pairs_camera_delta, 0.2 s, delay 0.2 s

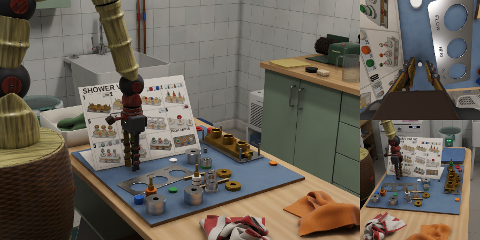R -160 146 1769, 0 95 32, 49 28 -82, 28. Base. Camera 755, 1 -95 -32

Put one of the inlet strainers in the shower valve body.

position x=+0 y=+0 z=+0 grip=-28 | base forward=+0 left=+0 turn_left=+0.0
